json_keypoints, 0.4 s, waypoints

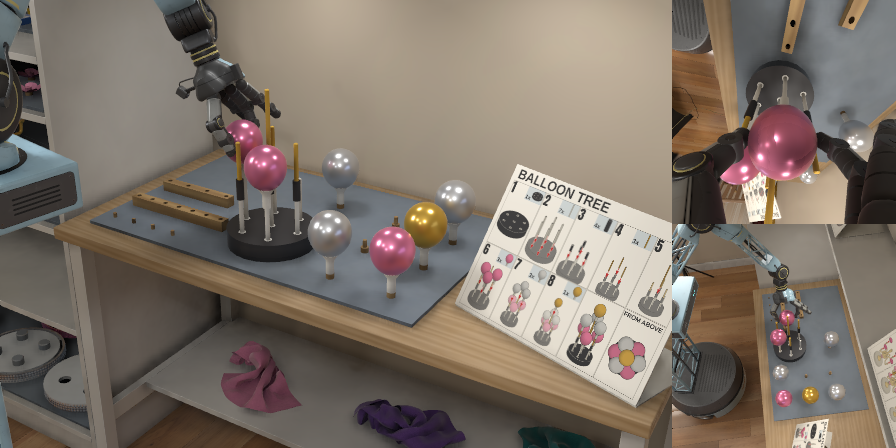R 689 74 241, 14 -39 -91, 94 34 -1, 83, tips 0 -56 176, 30 121 160, 0 50 178, -30 123 159. Camera -535 -1323 910, 67 61 -43, 68 -74 0
{"arm": {"points": [672.3, 121.1, 349.7, 640.4, 56.2, 241.0, 736.8, 91.2, 240.3], "thumb": [0.0, -56.1, 176.2], "index": [30.3, 120.9, 160.4], "middle": [0.0, 49.8, 178.2], "ring": [-30.3, 123.0, 158.6]}}

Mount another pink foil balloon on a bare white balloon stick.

{"arm": {"points": [671.9, 120.8, 334.0, 641.0, 56.2, 225.4, 735.5, 90.6, 224.6], "thumb": [0.0, -54.9, 175.6], "index": [30.3, 123.2, 158.4], "middle": [0.0, 48.5, 178.2], "ring": [-30.3, 122.6, 158.8]}}
